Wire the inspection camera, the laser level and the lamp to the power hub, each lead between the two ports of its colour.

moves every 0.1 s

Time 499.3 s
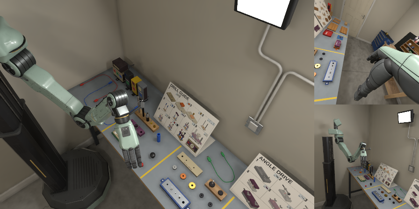C551 R469747376508600495522494403115t519487648i527625649m505626650r484626645e401755431

hold
Rm500498500
Ri497500500m500477498r500488501
Ri495500500m501448482r500451492
Ri493500499m502437455r502430465
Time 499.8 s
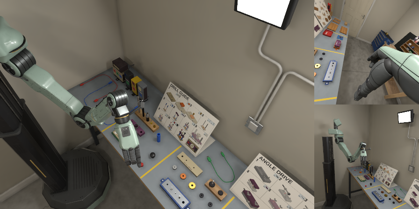C551 R469747376508600495522494403097t519487648i523624649m506583639r483589642e401755431

Rm502456450r503443438
Rm502482466r503475446
hold
Rm500498492r500500492
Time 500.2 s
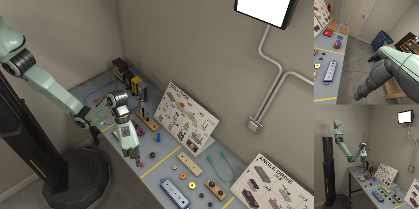C551 R469746376508600495522494403080t520487647i520621650m508553595r486549581e401755431

Rm500499495
R500497500
R500490500e500491500
R500483500e500483500
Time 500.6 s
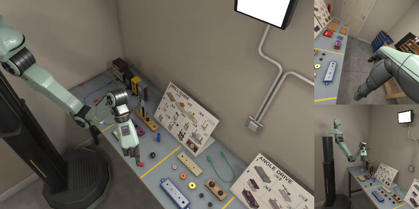C551 R469743376508600495522494403080t520487647i520621650m508552590r486549580e401754431

R500480500e499480500
R499484500e499483501
R499491500e499490501
hold
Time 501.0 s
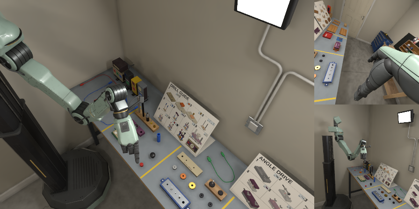C551 R469738376508600495522494403080t520487647i520621650m508552590r486549580e401746431

hold
hold
hold
R501498507500493499500t500501500i499500500
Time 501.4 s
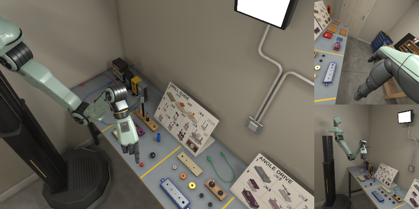C551 R469738376508600495524494403080t520487648i520621650m508552590r486549580e401747431

R503499515501484499500t500504501i500497500
R504504526501478498500t500507501i500493500
R504510536501475497500t500509501i500491500
R503516545501472497500t500510500i500491500
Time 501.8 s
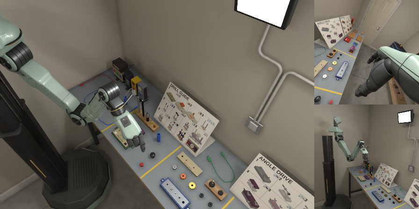C551 R471740389512599499555493417066t520496649i519612650m508552590r486549580e396752433

R501520549501471496500t500510500i500491500
R498522551500471495500t500510500i500490497
R496524552500471495500t500510499i500489491
R493525553500471495500t500510495i501490487
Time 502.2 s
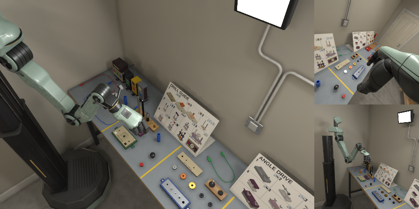C551 R470750412517598505585488449045t520510648i520596644m508552590r486549580e384763441

R491526553500471495500t500511487i502491484
R489527553500472494500t502511482i503492489
R487528554500472494500t502508486i502491495
R484528554499471493500t501508492i501491499
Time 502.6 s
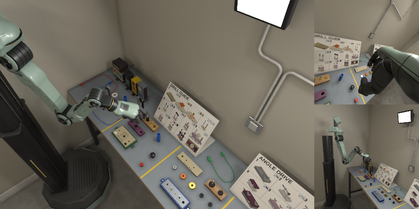C551 R466762436522597511597479489026t522523630i523585630m508552590r486549580e368772449

R483528554498472493500t500509498i500495500
R481528553498473493500t500509499i500496500
R480528553498473493500
R478528552498474492500t500501500
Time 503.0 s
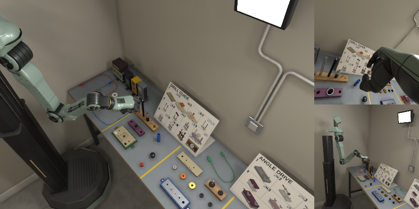C551 R458774459527595516590469530013t522533628i523579630m508552590r486549580e351778456

R477528551498475492500t500501500i500499500
R476528551498475493500t500498500
R476528551497476493500t501502499i501496499m500500498r500500499
R475528551497476492500t500501500i500499500m500501500r500499500
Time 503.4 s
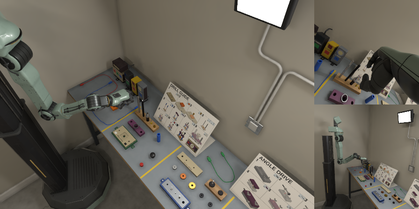C551 R447785482531593521569462562012t522533628i524577630m508552589r486549579e336779461

R474528551497477492500t500502499i500498499m500501500r500500499
R474528550497477492500t500501500i500502500r500500501
R473527550497478491500
R473527550496479491500t500500501
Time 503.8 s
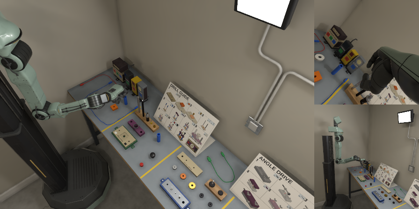C551 R436797504536590526540460583012t522535628i524579630m508553590r486548580e326779462

R473527550496479492500
R473527551496479492500
R474527550496480492500
R474528551496480491500
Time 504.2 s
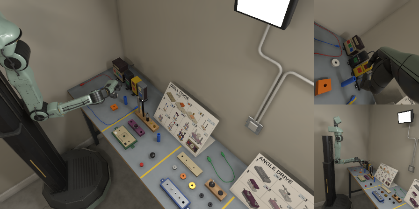C551 R425809527538587531507464593012t522534629i524579630m508553590r486548580e323779460

R474528551496481491500
R474527551496482492500
R474527551496482492500
R476527551496482491500
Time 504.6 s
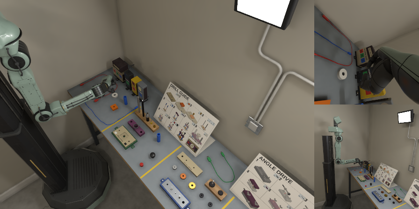C551 R414820550541584535478472593012t522534629i524579630m508553590r486548580e327779459

R477527552496483491500
R478527552496483491500
R479527551496484492500
R482525546496486492500
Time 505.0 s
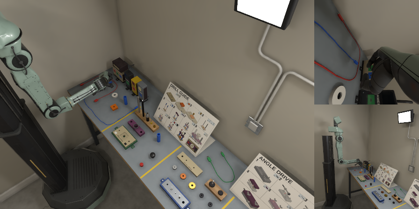C551 R406832572543581539453484587012t522534629i524579630m508553590r486548580e336779465

R485523540496487493500
R488520533497489494500
R492517526498491495500
R495514517498493496500
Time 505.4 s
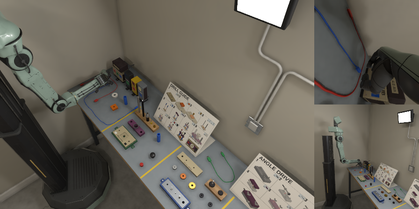C551 R401840586545579542439493579012t522534629i524579630m508553590r486548580e343778474

R497511510498495497500
R498507505499497499500
R499503501
hold
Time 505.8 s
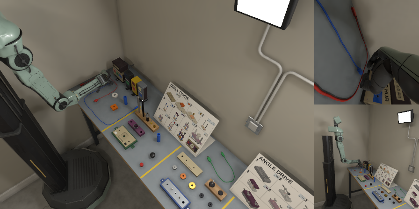C551 R401843588545579542436495577012t522534629i524579630m508553590r486548580e345778477

hold
R500501500
hold
hold
hold
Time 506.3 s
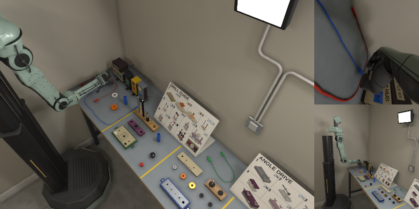C551 R401843588545579542436495577012t522534629i524579630m508553590r486548580e345778477

R499496502503499497500
R499494503505498494500
R499500502505498494500
R499507502504499496500
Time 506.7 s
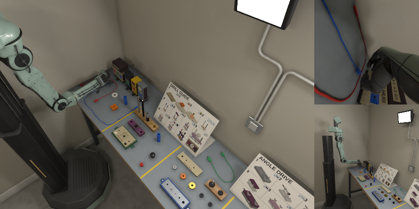C551 R400842589549573547434495575012t522534629i524579630m508553590r486548580e344778476

R500510501
R501509501
R501507500
R500504500
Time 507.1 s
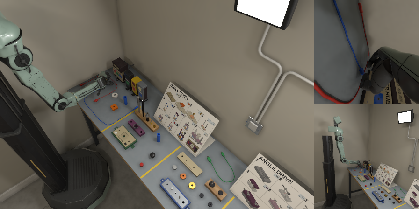C551 R401846589550572549434494575012t522534629i524579630m508553590r486548580e344778477

R499502499
R499501500
R500501500
hold
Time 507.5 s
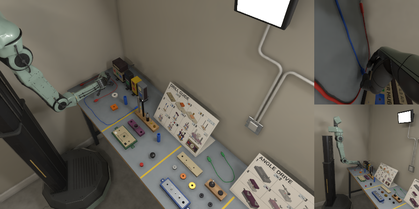C551 R400846589550572549434495575012t522534629i524579630m508553590r486548580e344778477

hold
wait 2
R500502500
R500503500
R500503500
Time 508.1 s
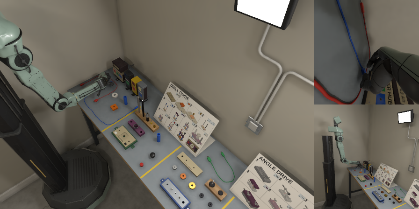C551 R400847589550572549434494575012t522534629i524579630m508553590r486548580e344778477

R500504500
R500504499
R500503499
R500503500
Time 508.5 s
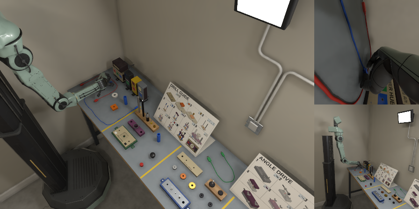C551 R400849589550572549434495575012t522534629i524579630m508553590r486548580e345778477

R500503500
R500503500
R500504500
R499505500
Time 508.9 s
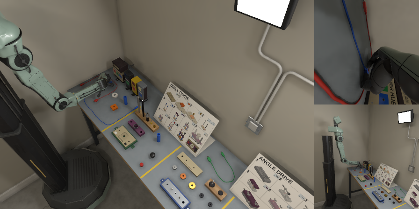C551 R401849589550572549434495575012t521535628i524579630m508553590r486548580e345778478

R500500500t502499501
hold
R500501501
Rt501499501
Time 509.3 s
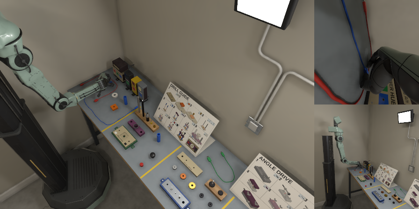C551 R401849589550572549434495575012t522535628i524579630m508553590r486548580e345778478

hold
R500501500t502499501
hold
R500502500
R499503500
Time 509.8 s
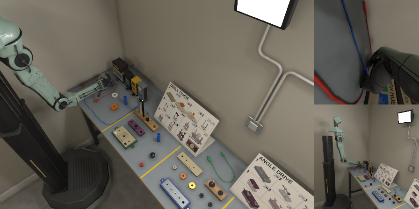C551 R401849589550572549434495575012t522534628i524579630m508553590r486548580e345778478

hold
hold
R498503495
R497503492t501504501i500496501
R498502493
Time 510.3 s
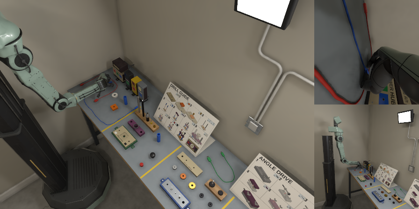C551 R400849588550572549434495575011t521535628i524578630m508553590r486548580e344778476

Rt501503500i500495500
Rt501502500i501494500
hold
Rt501502500i501495500
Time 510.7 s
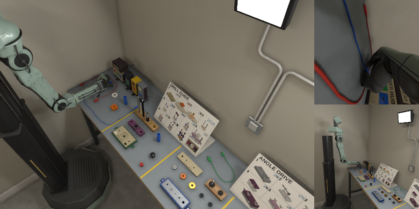C551 R400849587550572549434494575004t522539629i524573631m508553590r486548580e344778476

Ri501494500
Rt500502500
R500503499t500503500i500494499
Rt500499500i500499499r500500499
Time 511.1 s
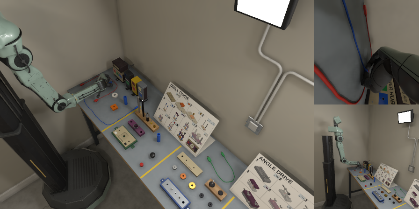C551 R400849587549572549434494575001t522541629i524569631m508553590r486548580e343778476

Rt501507497i502492496m500500498r500500498
Rt502514492i503486491m500500496r500500496
Rt503519490i504481489
Rm500500496r500500496
